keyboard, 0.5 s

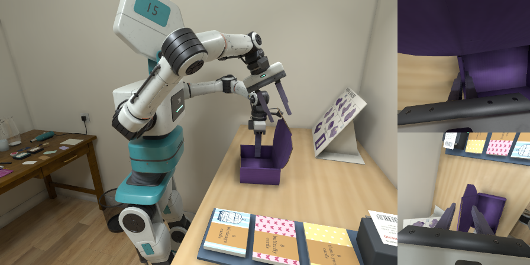R 272 230 759, 42 90 -7, -89 43 15, 50. L 253 470 951, 1 100 0, -17 0 -98, 9. Base. Camera 498, -1 35 94, 100 4 0

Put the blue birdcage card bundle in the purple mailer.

R> a60 f17 s84 i3 j18 z12 L> a1 r63 w8 q3 j1 z17
